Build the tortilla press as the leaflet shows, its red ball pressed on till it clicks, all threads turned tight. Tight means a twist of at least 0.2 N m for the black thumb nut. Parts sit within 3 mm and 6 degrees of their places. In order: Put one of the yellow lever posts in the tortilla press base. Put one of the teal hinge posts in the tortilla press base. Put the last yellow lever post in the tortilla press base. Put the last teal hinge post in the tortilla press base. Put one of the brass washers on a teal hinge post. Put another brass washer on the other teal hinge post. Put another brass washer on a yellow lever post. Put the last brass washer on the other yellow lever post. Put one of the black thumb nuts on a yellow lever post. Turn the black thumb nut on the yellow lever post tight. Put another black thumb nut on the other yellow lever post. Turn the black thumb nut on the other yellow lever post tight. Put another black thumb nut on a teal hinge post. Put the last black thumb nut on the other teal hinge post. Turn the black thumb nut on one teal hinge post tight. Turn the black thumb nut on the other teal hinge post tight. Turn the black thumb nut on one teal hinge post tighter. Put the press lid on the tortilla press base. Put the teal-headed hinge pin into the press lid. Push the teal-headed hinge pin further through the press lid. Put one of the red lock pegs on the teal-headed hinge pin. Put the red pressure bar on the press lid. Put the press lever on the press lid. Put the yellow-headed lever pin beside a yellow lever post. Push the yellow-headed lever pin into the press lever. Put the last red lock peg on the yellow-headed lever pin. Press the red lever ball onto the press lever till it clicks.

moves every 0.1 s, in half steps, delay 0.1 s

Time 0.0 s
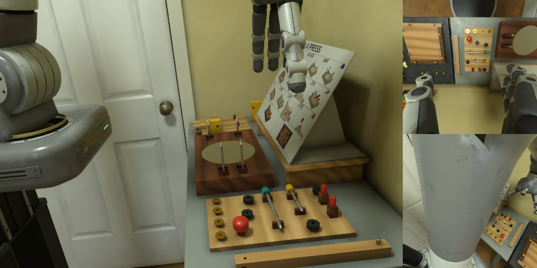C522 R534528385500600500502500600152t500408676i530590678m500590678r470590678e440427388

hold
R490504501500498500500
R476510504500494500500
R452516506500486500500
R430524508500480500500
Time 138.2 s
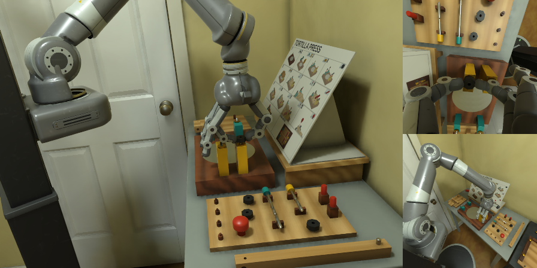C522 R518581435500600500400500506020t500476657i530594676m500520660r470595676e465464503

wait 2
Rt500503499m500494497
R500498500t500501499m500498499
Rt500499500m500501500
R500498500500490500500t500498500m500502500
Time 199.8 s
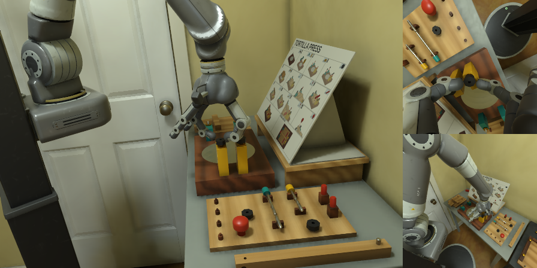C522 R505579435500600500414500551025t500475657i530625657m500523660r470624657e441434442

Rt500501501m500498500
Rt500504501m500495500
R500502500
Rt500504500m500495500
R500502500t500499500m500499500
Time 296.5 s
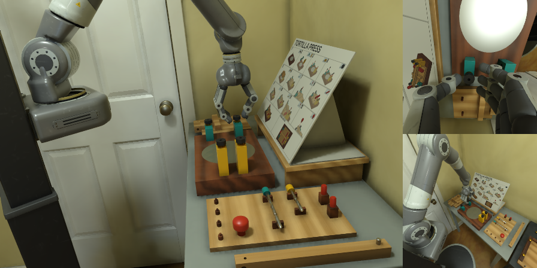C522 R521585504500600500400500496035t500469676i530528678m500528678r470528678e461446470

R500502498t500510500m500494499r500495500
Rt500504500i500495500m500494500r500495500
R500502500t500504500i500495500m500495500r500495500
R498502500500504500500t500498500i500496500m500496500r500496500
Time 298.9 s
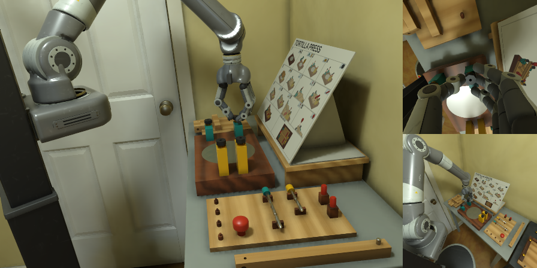C522 R522586505500600500586500450020t500479675i530514676m500522678r470514676e448452510

R500500496500614500500t500513496r500498500
R500500494500614500500m500487496e481534556
R500500494498614500500
R498500494498614500500t500511496m500488497r500501501
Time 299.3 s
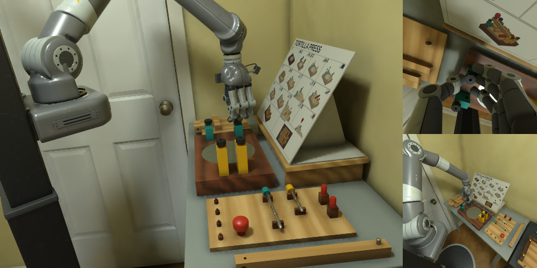C522 R522586505500600501517501401020t500479676i530513675m500522678r470512675e444459521

R498502494500614500500t500509497i500501501m500491498r500502501
R496502494500614500500t500508497i500502501r500503501
R496502496498614502500t500506498i500503501m500492498
R496502496498608502500t500505498i500503501m500493498r500503501
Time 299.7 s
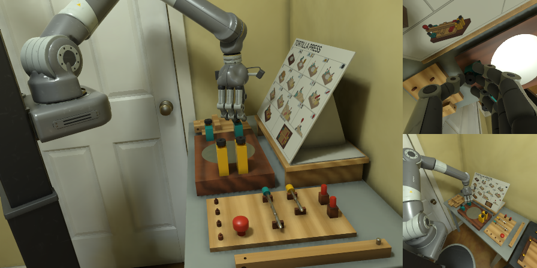C522 R522586505500600500435500424020t500478676i530515676m500522678r470514676e440469532

R496502496500566500500
R496502498500522500500
R496502498t500507498m500492498
Rt500508498i500499500
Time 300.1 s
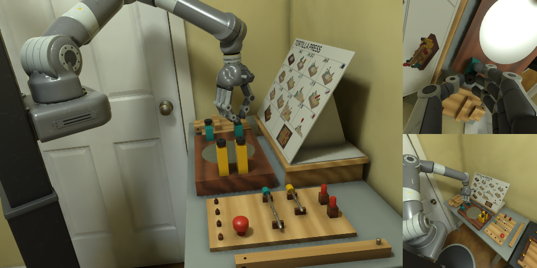C522 R522586505500600500410500457021t500477676i530517677m500521678r470516677e439473535

Rt500506498m500494498r500499500
R496500498t500502499i500499500m500498499r500499500
Rt500499500i500501500m500501500r500501500
R496500498t500498500i500503500m500502500r500503500
R496498498500492502500t500497500i500505500m500504500r500505500
R498498498500454502500t500496500i500506500m500505500r500505500
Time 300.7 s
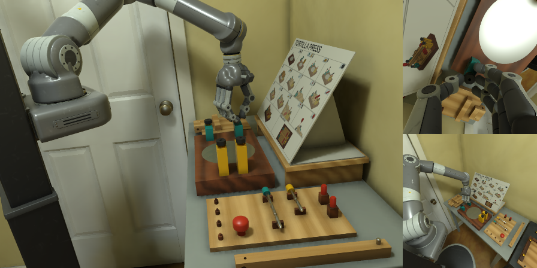C522 R522586505500600500410500456024t500475676i530517677m500522679r470516677e439473535

R500500498500412500500t500494500i500508501m500506500r500509501
R500498498502392500500t500494499i500507501m500504500r500508501
R500498498502390500500t500497500
R502500500500392500500t500500499i500503500r500504500
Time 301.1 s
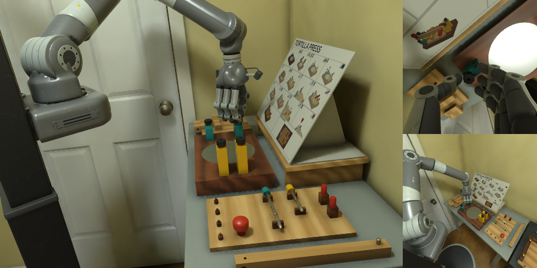C522 R521586504499600500457500410036t500469676i530526678m500528679r470525678e442462525

R502500500500392500500t500501500i500502500m500500499r500502500
R500498500500392500500
R500498500500392500500t500501500e514472457
R500500500500392500500
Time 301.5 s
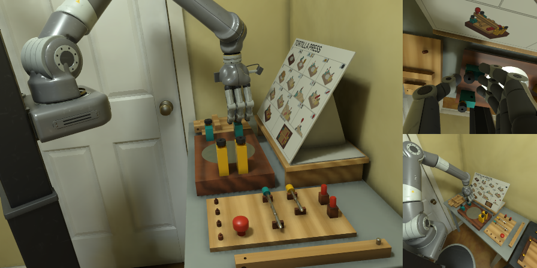C522 R522586504500600500538500407036t500469676i530528678m500528678r470528678e445455515

R500500502502392500500
R502500500502392500500
R500500500500392500500
R500500502500392500500
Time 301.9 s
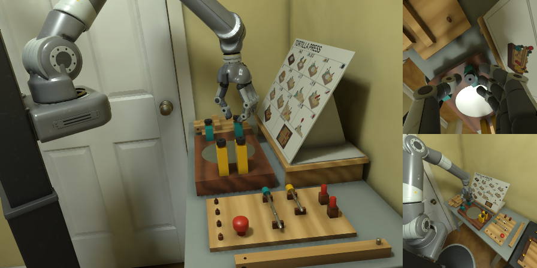C522 R522586504500600500590500457036t500469676i530528678m500528678r470528678e448451507

R500498502500392500500
R500498498500392502500e513490465
R500500498500392502500
R498502502500392500500
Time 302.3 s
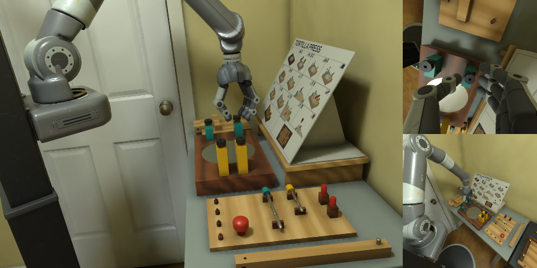C522 R522586504500600500588501548036t500469676i530528678m500528678r470528678e452447496

R500500502502392500500
R500498500502392500500
R500500498500392500500
R498500500500392500500
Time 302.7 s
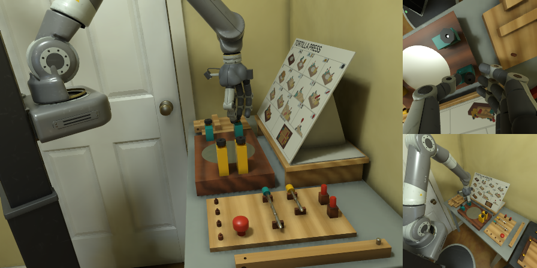C522 R522586505500600500524500597036t500469676i530528678m500528678r470528678e455446487

R498500500500392500500
R498500498500392500500
R498500500500392500500e512500471
R500500500500392500500
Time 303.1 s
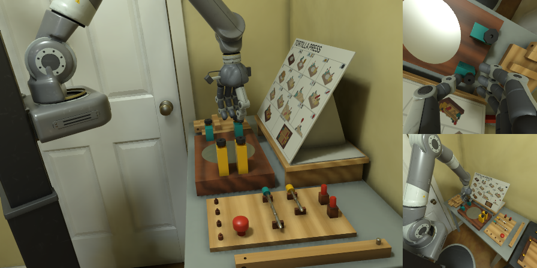C522 R521586505500600500452500588036t500469676i530528678m500528678r470528678e458445481

R500500500500392500500
R500500498500392502500
R500500498500400502500
R500500500502438500500
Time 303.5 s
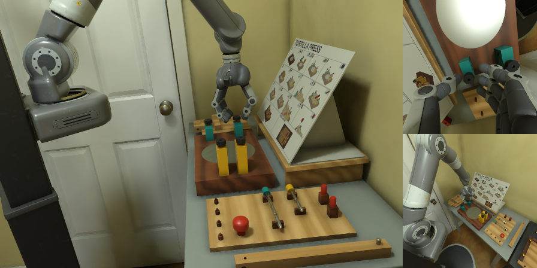C522 R521586504499600500401500514036t500469676i530528678m500528678r470528678e461446472

hold
R498500500500498500500
hold
Rt500504500i500497500m500497500r500496500
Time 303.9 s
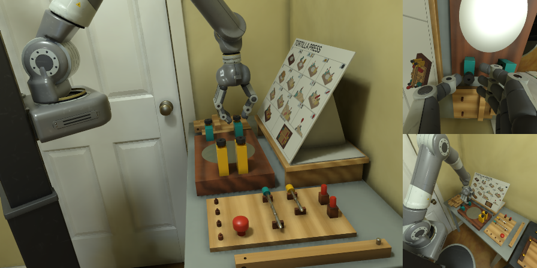C522 R521586504500600500400500496036t500469676i530528678m500528678r470528678e461446470

Rt500505500i500496500m500491500r500495500
R500502500t500505500m500495500
Rt500501500i500496500m500496500r500495500e505504494
R500502500500504500500t500499500i500496500m500496500r500495500
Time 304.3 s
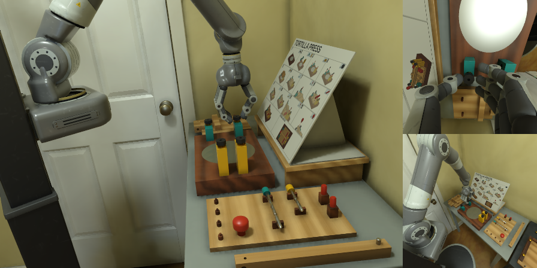C522 R521586504500600500400500496026t500473676i530525678m500523678r470523678e462446470

R500502500500518500500i500496500
R500500502500538500500t500501500i500501500m500501500r500501500
R500500502500570500500t500513496i500496499m500496498r500496498
R500500500500600500500t500525490i500490496m500490496r500490496
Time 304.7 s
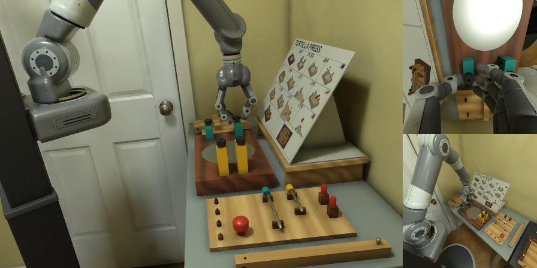C522 R521586505500600500402500518025t500472676i530522678m500521678r470520678e461446472

R500500500500612500500t500532485i500484494m500484494r500484494
R498500500500614500500t500528487
R496498502498614500500i500492498m500481494
R494498504498614500500t500522490i500498500m500479493r500497500
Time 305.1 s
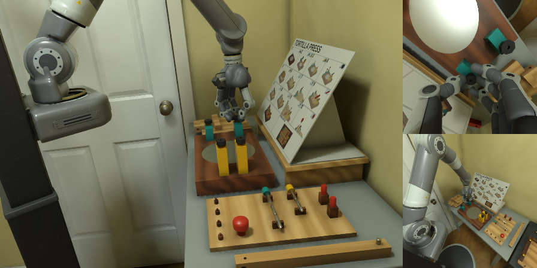C522 R522587504500600500440500580019t500481674i530509673m500523677r470507673e459446478

R497498506500614500500t500519492i500501501m500480494r500501501
R499498506500614500500t500515494i500504502m500484496r500503502
R500498506498614500500t500513495i500505502m500486496r500504502
R500498506498614500500t500510496i500505502m500487497r500505502
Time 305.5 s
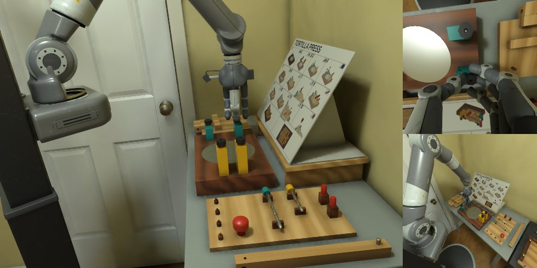C522 R522587504499600501523500597019t500481674i530507673m500523678r470506673e457446485

R502500504498614498500t500508497i500505502m500489497r500505502
R502500502498614500500t500507498i500504502m500490498r500504502
R502500502500614500500t500507498i500503501m500489497r500503501e484510547
R502500500500614500500t500507498i500502501r500502501
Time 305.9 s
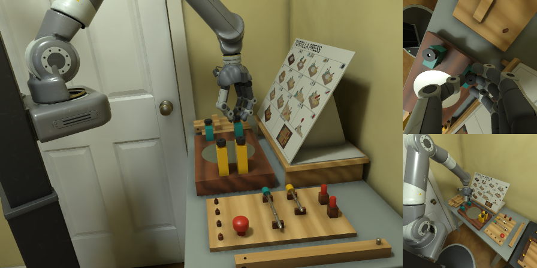C522 R521586505499600500594501534020t500479675i530514676m500522678r470511676e452447497

R502500498498612500500t500507498r500502501
R502502498498612500500t500506498i500502501m500492498r500502501
R500500498498614500500t500505498
R500500496500614500500t500505498i500502500m500494498r500502500
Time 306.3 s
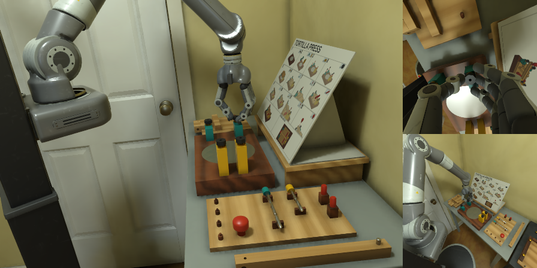C522 R522586505499600500587501450020t500478676i530515677m500522678r470513677e449451507

R500502496500614500500t500504498i500502500m500493498
R498502496498614500500
R498500498498614500500t500507498i500499500m500492498e479534556
R498500498498614500500t500512496i500497499m500491497r500497499
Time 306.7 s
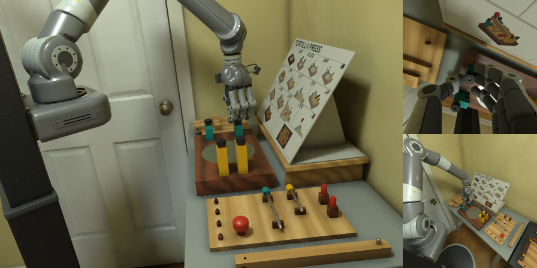C522 R522586504500600500517500401021t500477676i530517677m500521678r470515677e445457518

R498502498500614500500t500515494i500495498m500489496r500495498
R498502498500614500500i500496499r500496499
R498500496498614500500t500514495
R498500496498606500500t500512496m500489497
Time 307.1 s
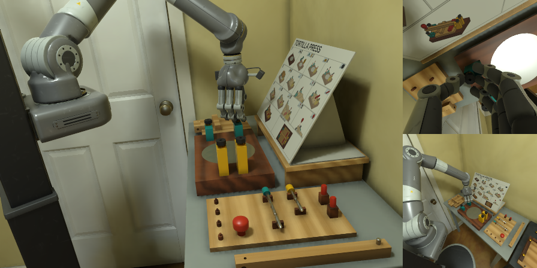C522 R522586505500600501443500418019t500478675i530513675m500521678r470511675e442463526

R496500496500566500500i500501500
R496500496500522500500t500510497m500490497r500501501
Rt500509497i500502501r500502501
Rt500508497i500502501m500491497r500502501
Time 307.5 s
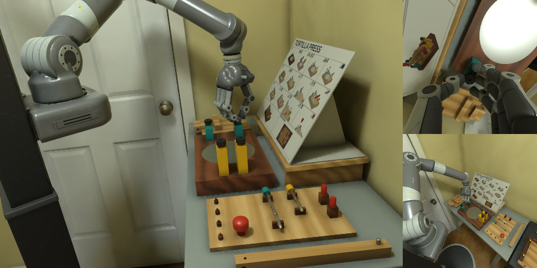C522 R522586505500600500410500456020t500478676i530513676m500521678r470511676e440470533

Rt500506498m500494498
Rt500502500i500500499m500498500r500499500
Rt500499500m500501500r500500499
R496498496t500498500i500501500m500502500r500501500
R498498498500492502500t500497499i500503500m500504500r500504500
R498498498500454502500t500497499i500505500m500505500r500505500
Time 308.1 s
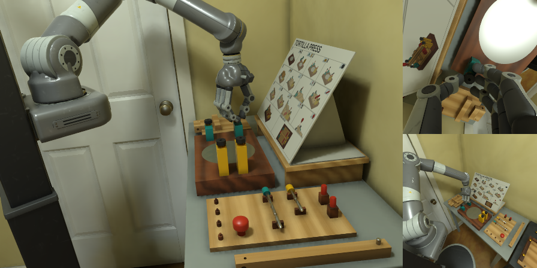C522 R521586504500600500411500455024t500474676i530514676m500522678r470513676e440469532

R500498498500414500500t500494499i500510501m500506500r500512501
R500498498500396500500t500494500i500510502r500512502
R500498498500394500500i500508502m500502500r500510502
R502500500500394500500t500499500i500505501
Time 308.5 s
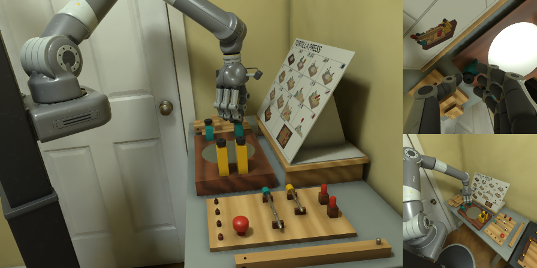C522 R521586504500600500455500411036t500469676i530524677m500528678r470524677e443460523

R502500500502394500500t500501500i500503501r500503500
R500498502502394500500
R500498500500394500500r500501500
R500500500500394500500e515480463
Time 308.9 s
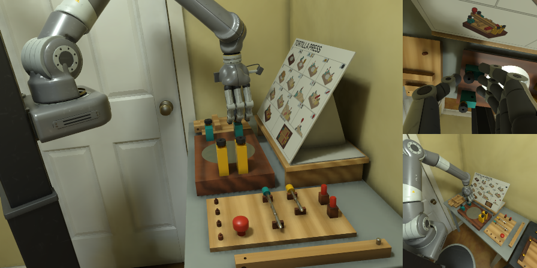C522 R522586504500600500525500403036t500469676i530528678m500528678r470528678e446454514

R500500500500394500500
R500500502500396500500
R500500500500396502500
R502500500500394502500
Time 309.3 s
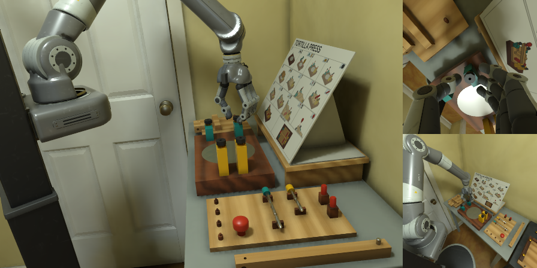C522 R522586504500600500588500452036t500469676i530528678m500528678r470528678e449450506

R502500500500402500500
R500498500502440500500
R498498500502480500500
R498500500500498500500
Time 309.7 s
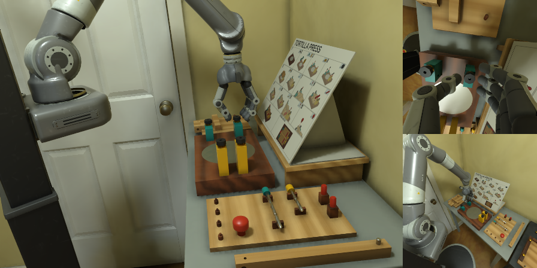C522 R522586504500600500598500518036t500469676i530528678m500528678r470528678e452447497

hold
R500500500t500504500i500496500m500495500r500496500
R500502500t500510500i500495500m500494500r500495500
Rt500505500i500495500m500494500
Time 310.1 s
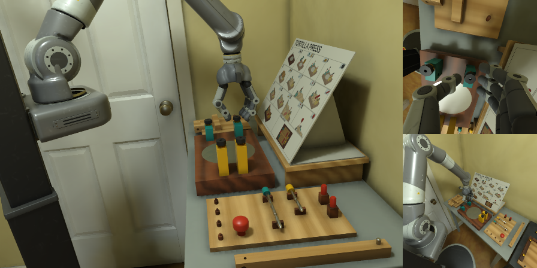C522 R522586504500600500598500518034t500470676i530527678m500527678r470528678e452447498

R500502500t500505500i500495500m500494500r500495500
R500502500500504500500t500499500i500495500m500499499r500495500
R500502500500518500500t500505498i500498499m500496498r500498499
R500502500500538500500t500517493i500493497m500490496r500493497
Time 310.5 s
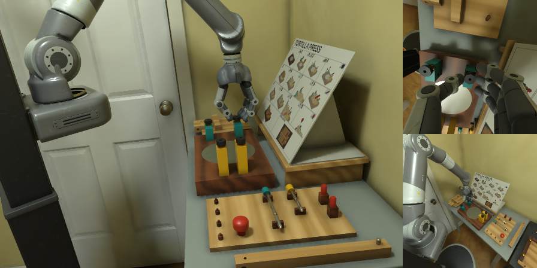C522 R522586505500600500599500515024t500475676i530520678m500523678r470521678e452448498

R500500500500566500500t500528488i500488495m500484495r500489495
R500500498500588500500t500530486i500487495m500482494r500488495
R502500498500598500500m500480493r500491497
R506498498498600500500t500525488i500495499m500478493
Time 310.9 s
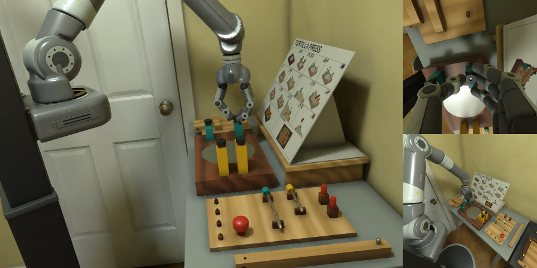C522 R521586505500600500595500470020t500480674i530511674m500524678r470511674e450449503

R506500496498602500500t500521491i500500501m500478493r500499501e484524547
R505500494500602500500t500517493i500502502m500482495r500502502
R503498492500600500500t500514495i500504502m500484496r500504503
R503500492500602500500t500512496i500505502m500486496r500505502
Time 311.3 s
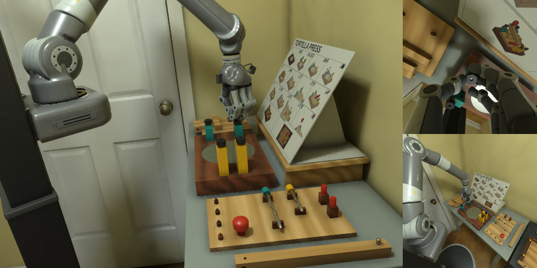C522 R521586505499600500539500408020t500481675i530508674m500524679r470509674e446455515

R501500492498602500500t500510497i500505502m500487497r500505502
R499500492498602500500t500508497i500506501m500489497r500505501
R499502492500602500500t500506498i500505502m500491498r500505502
R498502494500602500500t500505498i500505501m500492498r500505501
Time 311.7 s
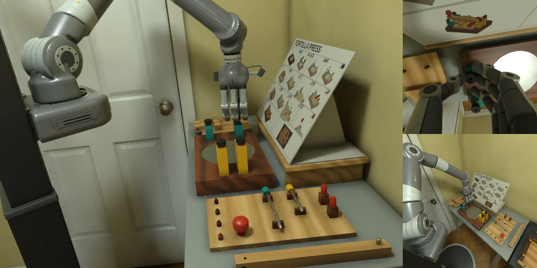C522 R522586505499600500473500404021t500479676i530513676m500523679r470513676e443460522

R500502494498600500500t500506498i500503501m500492498r500503501e482546550
R500502494498594500500t500507497i500501500
R500500494498558500500t500510497i500499500r500499500
R500500494500520500500t500512496i500498499m500492497r500498499
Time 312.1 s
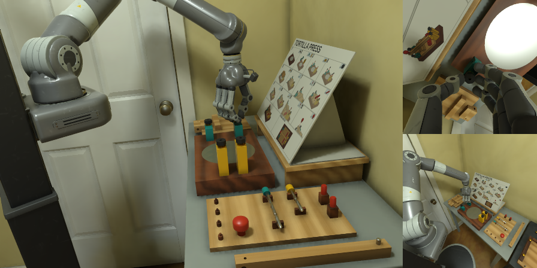C522 R521586505500600500412500452020t500477676i530517677m500521678r470518677e440470532

Rt500513495i500497499
hold
R498500494t500509497i500499500m500494498
Rt500503499i500501500m500498499
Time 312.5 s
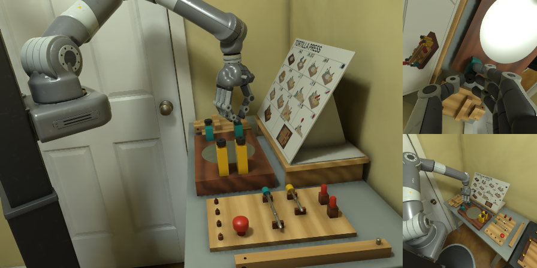C522 R522586505500600500411500455020t500478676i530515676m500522678r470516676e440470532

R498498494t500499500i500502500m500501500r500501500
R498498494t500498500i500504500m500502500r500503500
R498494494t500497500i500505500m500503500r500505500
R500484494t500496500i500505501m500505500r500506501
R500474498t500494499i500508501m500505500r500508501
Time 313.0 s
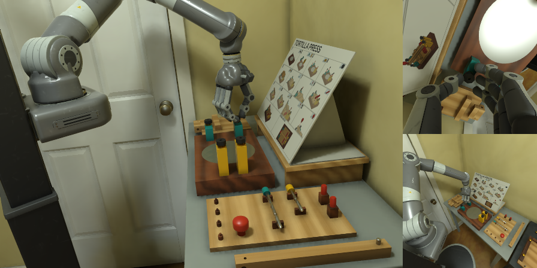C522 R521585504500600500410500456028t500474676i530519676m500525678r470520676e439469532

R500468500i500508502r500507502
R500470500t500497500
R500482500i500504501r500503501
hold
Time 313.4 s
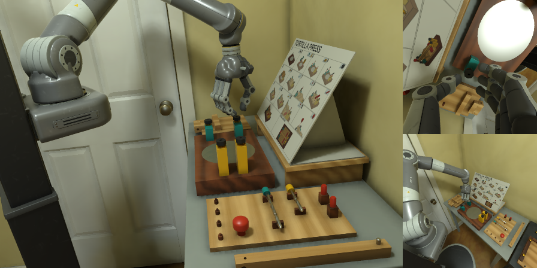C522 R521579504500600500410500455036t500469676i530527678m500528678r470527678e437465531

hold
Ri500501500r500502500
Rt500491503i500514503m500509502r500514503
Rt500471506i500545504m500529505r500545504
Rt500451504i500577491m500549503r500577491
